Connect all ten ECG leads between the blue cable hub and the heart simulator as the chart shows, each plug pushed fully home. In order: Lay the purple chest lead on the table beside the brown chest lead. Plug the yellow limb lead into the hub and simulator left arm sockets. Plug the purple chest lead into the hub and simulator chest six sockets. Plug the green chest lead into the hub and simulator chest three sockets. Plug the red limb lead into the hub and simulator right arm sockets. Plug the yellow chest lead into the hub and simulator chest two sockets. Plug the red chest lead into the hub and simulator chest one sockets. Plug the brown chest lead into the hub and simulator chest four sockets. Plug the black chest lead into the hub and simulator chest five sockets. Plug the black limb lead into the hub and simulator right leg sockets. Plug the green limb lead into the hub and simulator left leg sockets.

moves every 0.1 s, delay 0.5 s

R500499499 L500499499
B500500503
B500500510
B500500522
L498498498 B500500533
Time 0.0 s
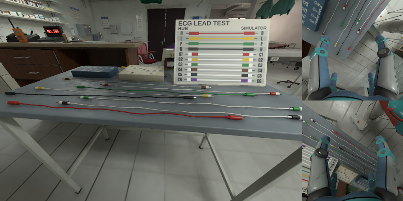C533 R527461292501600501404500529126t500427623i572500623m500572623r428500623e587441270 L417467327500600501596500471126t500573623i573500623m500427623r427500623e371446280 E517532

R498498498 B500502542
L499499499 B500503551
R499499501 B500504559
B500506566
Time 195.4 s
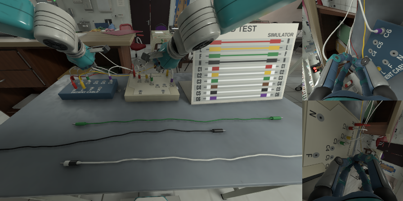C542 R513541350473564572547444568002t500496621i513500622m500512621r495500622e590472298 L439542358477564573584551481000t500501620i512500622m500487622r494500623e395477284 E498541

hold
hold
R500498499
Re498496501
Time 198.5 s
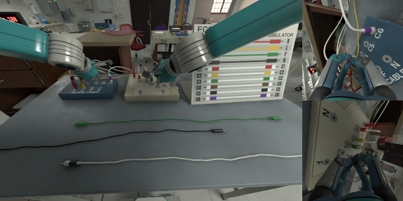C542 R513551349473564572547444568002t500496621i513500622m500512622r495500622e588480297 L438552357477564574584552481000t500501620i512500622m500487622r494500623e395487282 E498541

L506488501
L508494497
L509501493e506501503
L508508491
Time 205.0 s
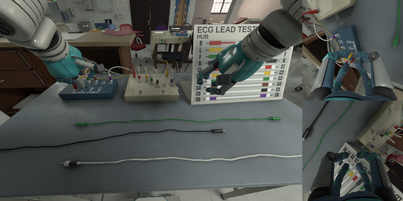C542 R550539315487587548501452588029t500479623i522500623m500521623r479500623e615448286 L449539321482583553544555429029t500521623i522500623m500478623r479500623e391472282 E498541

R548511477487484477500e516517492 L514511464478524517500
R546513476488485479500e512519494 L512514466479523516500
R542516474488486480500e511522496 L511517470481522515500
R538518472489487481500e509526498 L510519474482521514500
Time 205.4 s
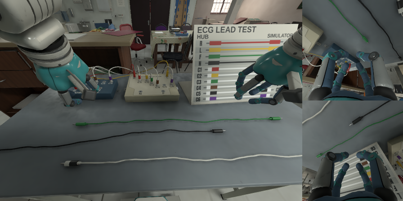C542 R573541304509595528467476591029t500479623i522500623m500521623r479500623e621441279 L455541303474591532499533406029t500521623i522500623m500478623r479500623e401468288 E498541

R534519472490488483500e508527498 L509520476483519513500
R530518474492489485500e508529496 L508519479486516512500
R526517478494491488500e509526494 L507517481489513509500
R522514484495494492500e507518494 L505513485492509506500
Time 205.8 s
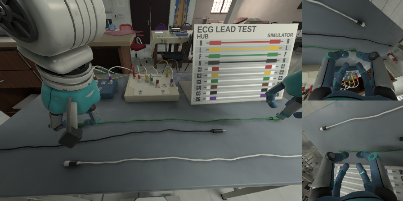C542 R595547293535593514443509582029t500479623i522500623m500521623r479500623e628448275 L460547287458590514461496408029t500521623i522500623m500478623r479500623e417471294 E498541

R513508492 L503507491496505503500
hold
hold
hold
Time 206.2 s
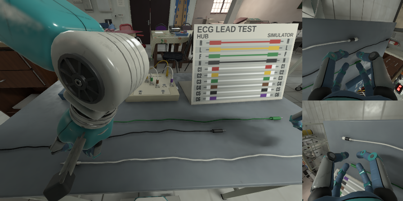C542 R610555282555583509435536567029t500479623i522500623m500521623r479500623e631459273 L463555277443582507441465427029t500521623i522500623m500478623r479500623e432479294 E498541

hold
R513507498500499500500e510506489 L481508497
R526515497500497500500e516508481 L465516494
R525516497e512508484 L468517494e482505498
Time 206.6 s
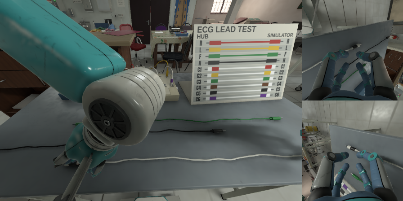C542 R617560278561579508435543562029t500479623i522500623m500521623r479500623e633464271 L465560273439579506437456436029t500521623i522500623m500478623r479500623e438484293 E498541

R515512499e507509490 L482512497e488506497
R508509500e505509492 L492508500
R504505500t500504500i495500500m500496500r504500500e503506495 L496505500t500495500i496500500m500504500r504500500
R499503500t500505500m500495500e500505500 L500503499t500494500i495500500r505500500
R497503499i494500500m500495500r504500500 L503503499t500494500i495500500m500504500r505500500
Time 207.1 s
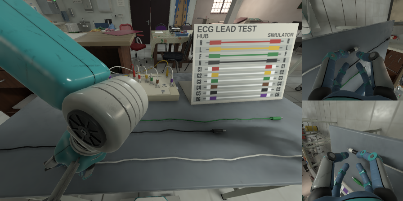C542 R622563277561579509434544561029t500479623i522500623m500521623r479500623e637466267 L457563272439579506437456435029t500521623i522500623m500478623r479500623e432485293 E498541

Rt500505500i494500500m500495500r505500500 L503502499t500494500i496500500m500504501r505500500
R499501499t500505500i501500500m500501500r505500500 Lt500494500i501500501m500498501r505500500
Rt500505500i501500500r505500500 L501501499t500494500r505500500
Rt500505500m500502500r505500500 L500502499t500494500r505500500
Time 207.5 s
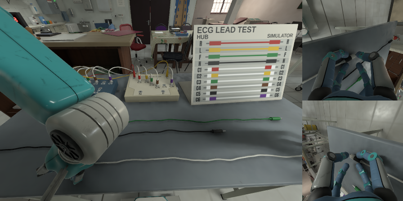C542 R627568277560579510433544560028t500479623i521500623m500521623r479500623e639470263 L452568272439579506437456435028t500520623i521500623m500479623r479500623e429487292 E498541

Rt500505500r505500500 Lt500494500r506500500
Rt500505500r505500500 Lr506500500
R499501499t500505500r505500500 L500502500t500500499r506500500
Rt500505500r505500500 L500502500500501500500r507500500
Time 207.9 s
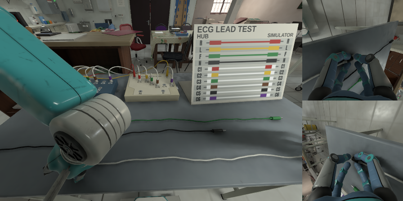C542 R626569277561579510433543561016t500486623i515500623m500515623r484500623e639470264 L453569272439579506437457435014t500512624i515500623m500485622r485500623e429488292 E498541

Rt500500499r506500500 Lt500491495i493500497m500506498r510500494
R500502499t500506496i493500497m500494498r510500495 L500503500500500500500t500479487i477500486m500521487r524500480
Rt500518488i477500486m500478487r525500481 Lt500471478i465500471m500534473r535500464
Rt500527479i465500472m500466473r535500465 Lt500471476i464500468m500535470r537500461
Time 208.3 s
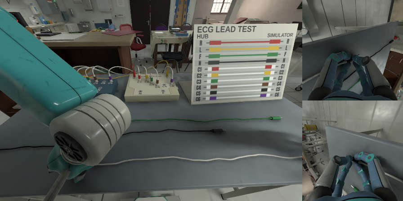C542 R626569277561579510433543561010t500492623i515500623m500515622r490500623e638470264 L453569272439579506437457435009t500507625i515500622m500485622r490500624e429488292 E498541

Rt500528476i463500467m500464468r538500459 Li466500470m500533472r535500464
Ri465500468m500466470r536500461 Lt500472476i465500469m500534471r535500464
R499501499i464500467m500465469r536500461 L501502500i465500468m500534470r536500463
R499496499t500525478 L501497500
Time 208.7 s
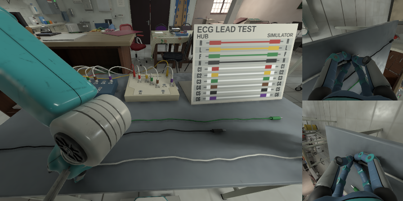C542 R626569277561579510433543561009t500493623i515500622m500515622r493500624e638471264 L453569272438579507437456436006t500506623i514500622m500486621r493500623e430488292 E498541

R499488500 L501489501
R498474504500500500500 L503475504
R495464507t500520485i470500476m500470477r532500471 L504464506t500478482i470500476m500529477r532500471
R493463510t500517488i473500481m500474482r528500476 L506462510t500481486i474500481m500526482r528500476
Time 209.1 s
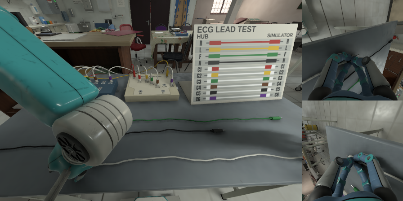C542 R626569277561578510434544561003t500497621i512500622m500513621r494500623e638471265 L453569272438578507438456435004t500504622i513500621m500487621r495500622e430488293 E498541

R493467511 L507466512
R496479508i473500480m500474481 L505479508
R498491502 Lr529500476
Rr529500475
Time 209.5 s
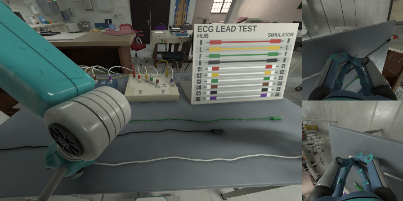C542 R625564278561579510433544560001t500498620i512500622m500513621r494500623e639467263 L453564273439579507437456436002t500502621i512500621m500487621r494500622e429484293 E498541

hold
hold
R491488511502502502500 L499489511502498498500
R481477523503504505500 L497479522504496495500
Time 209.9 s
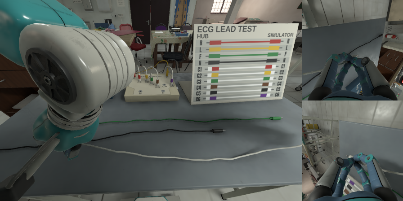C542 R623551282561579510433544560001t500498620i512500622m500513621r494500623e640459260 L456551277439579507437457436002t500502621i512500621m500487621r494500622e428475295 E498541

R475471530504506508500e494482507 L496474528506493493500
R474470531506508510500e493482506 L496474529507491491500
R474468532507510512500 L497471531509490489500
R473467533508511513500 L496470533510489488500
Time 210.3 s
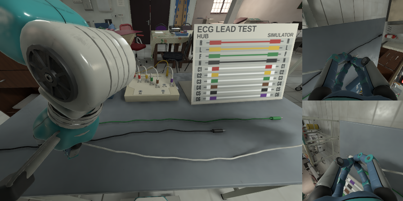C542 R622551282561579510434543561001t500498620i512500622m500513621r494500623e640459260 L456551277439579507437457435002t500502621i512500621m500487621r494500622e428475295 E498541

R471465535509512514500 L495468534511488487500
R469464537509513515500 L495468535511487486500
R468465537510513516500 L495468536512486486500e473479487
R465466538510514517500 L495467537513486485500
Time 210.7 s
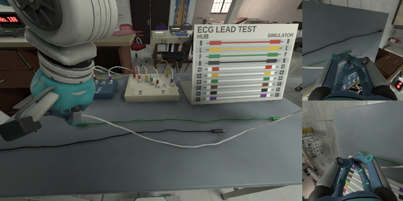C542 R612539295551585511436530570001t500498620i512500622m500513621r494500623e638453263 L455540290448585508441470425002t500502621i512500621m500487621r494500622e419466294 E498541

R462467538511514517500 L494466539513485484500
R459469538511514518500 L493468539513485484500
R456471538511515518500e483494517 L493470540513485484500
R454474538511515518500 L493471542513484484500
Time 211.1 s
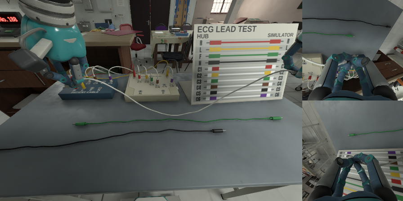C542 R599524311534593514446507584001t500499620i512500622m500513621r494500623e635447265 L454528305464592513452494412002t500502621i512500621m500487621r494500623e406456290 E498541

R451477537511515518500t500518486i472500478m500472479r531500473 L492472544514484484500
R449480535511515518500 L492474545514485484500
R446483534512515518500t500520483i469500474m500469475r533500468 L491478546514485484500e494501496
R445487533512514518500t500522481i466500470m500466471r536500464 L490483547513485484500e496505498
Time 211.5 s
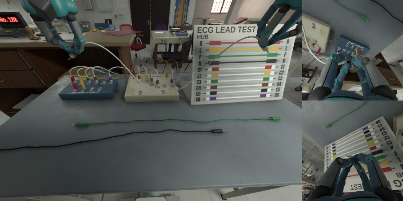C542 R581512328513596524467481592001t500499620i512500622m500513621r494500623e630444270 L452515322482595525475521405002t500502621i512500621m500487621r494500623e396450284 E498541

R445492532511514517500t500523479i465500467m500465468r537500461e467507523 L490491548513485484500t500479483i470500476m500529477r532500471e500510502
R445496533510513517500e464511523 L491501547513485485500t500476480i468500472m500532473r535500466
R447504533510513516500e462516522 L493516540512487486500t500474477i465500468m500535469r537500462
R451514532510512515500e462523520 L495531531512488487500
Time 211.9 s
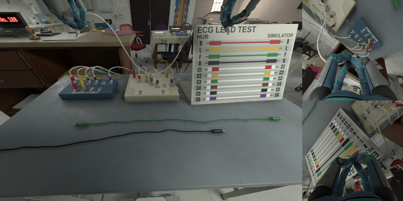C542 R559503345495592539496461592001t500499620i512500622m500513621r494500623e621444280 L450504342498591542505542409002t500502621i512500622m500487621r494500623e390450281 E498541

R464530527509511514500m500465469e471531515 L497540520511488488500
R477545521508511513500 L499545510510489488500
R491553508507510511500 L501545499509490490500t500478481i468500472m500533473r535500466
R499553493507508509500t500522480 L502542489508492491500t500482486i473500479m500528480r531500474
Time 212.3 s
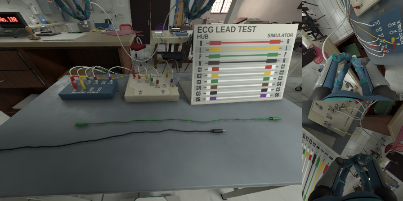C542 R535500360483582555526450583001t500499620i512500622m500513621r494500623e606447290 L446502363507581558535553422001t500501621i512500621m500487621r494500622e390454281 E498541

R502543475505505506500t500520482i467500471m500467472r535500465 L501533477505495494500t500483487i474500481m500526481r529500476
R501531461503503504500t500515488i473500480m500473481r529500475e515525493 L501524469503497497500
R502523456i474500480m500474481 L500522469
R502522459 L500526475
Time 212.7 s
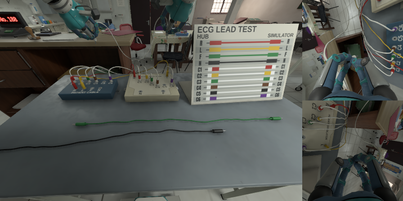C542 R521514372478571567549448570000t500499620i512500622m500513621r494500623e593460297 L445519372510570571557554438001t500500621i512500621m500486621r494500622e390467282 E498541

R501528471 L500529485e499517494
R500533484 L501529494e503517497
R500534492 L501528498e506517499
R500530496 L500524498
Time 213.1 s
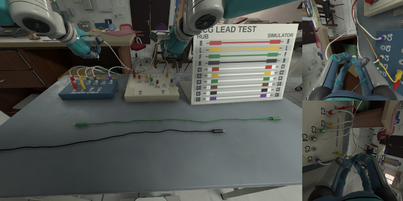C542 R521532361477564573558449563001t500499620i512500622m500513622r494500623e596476296 L445533363510564576565553446001t500500621i512500622m500486622r493500623e386481278 E498541

R500518498 L499513498
hold
hold
hold
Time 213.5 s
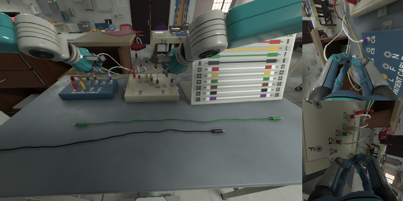C542 R521545350477564573558449563001t500499620i512500622m500513622r494500623e599485293 L446546357510564576565553446001t500500621i512500622m500486622r493500623e385488274 E498541

hold
hold
L500497500
R501497500
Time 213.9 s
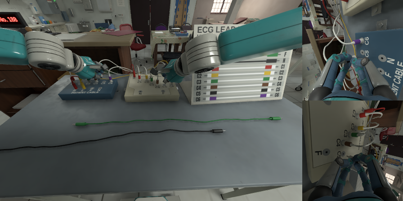C542 R521552350477564573558449563001t500499620i512500622m500513622r494500623e598491291 L445552357510564576565553446001t500500621i512500622m500486622r493500623e386493274 E498541

hold
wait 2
R498504496e498502500 L503503496498500496500
R496509494e495505500 L505509495496500493500
R497508497 L503508497
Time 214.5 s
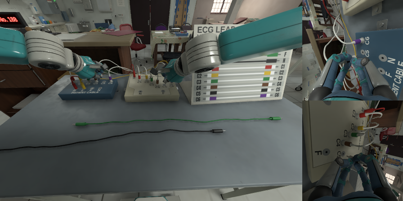C542 R521552350477564573558449563001t500499620i512500622m500513622r494500623e598491291 L445551357510564576565553446001t500500621i512500622m500486622r493500623e386493274 E498541

R500505501 L500504500
R503503503 L499502502
R503502502 L498502503
R501501501 L498502501
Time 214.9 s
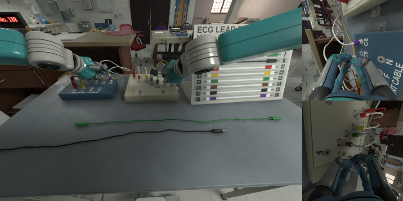C542 R521553349477564573558449563001t500499620i512500622m500513622r494500623e598491291 L446553357512566574567550445001t500500621i512500622m500486622r493500623e386493274 E498541

R501502500 L499502499
R501503500t500518486i470500476m500470477r532500471 L500504499t500480484i471500476m500530477r532500471
R500504500t500520483i467500472m500467473r535500466 L500504499t500478481i468500472m500533473r535500466
R500503499500500500500t500522480i465500467m500465468r537500461 L499503499t500476478i465500468m500535469r537500461
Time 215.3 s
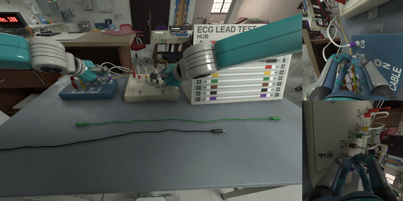C542 R521556350477564573558449563001t500499620i512500622m500513622r494500623e597493291 L446556357514566573568547444001t500500621i512500622m500486622r493500623e387494273 E498541

hold
hold
R500504500 L499503499
R500508500 L499507499
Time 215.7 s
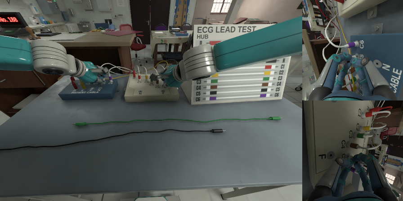C542 R521557350477564573558449563001t500499620i512500622m500513622r494500623e597494291 L446557357514566574568547444001t500500621i512500622m500486622r493500623e387495273 E498541

R501510499 L499510499
R500511500 L499512500
R500510500 L499510500i466500468r537500462
L499509500
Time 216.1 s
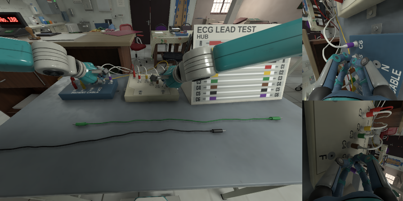C542 R521558350477564573558449563000t500500619i512500622m500513622r494500623e596495291 L446558357514566574568547444001t500500620i512500622m500486622r494500623e387496273 E498541

R501510500
hold
hold
R501505500t500519484i467500472m500467473r534500467 L499504500t500480482i468500472m500533472r534500467
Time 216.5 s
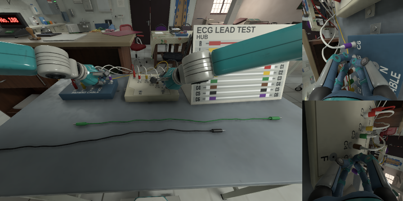C542 R520559351476563574558448563000t500500619i512500622m500513622r494500622e596496291 L446559358514565574568548445000t500500620i512500622m500486622r494500622e388498274 E498541

R501500500t500505494i481500486m500480486r518500484e500495502 L499500500t500494494i481500487m500520487r519500485
R501498500t500488502i500500499m500498499r496500498 L499498500t500512502i500500499m500502499r496500498
R501497500t500481504i507500502m500506502r487500501 Lt500519504i508500502m500495502r487500501
R500496499i508500502m500507502 L500496499t500517503i508500502m500494502
R500493499i508500502m500507502 L500494499i508500502m500494502
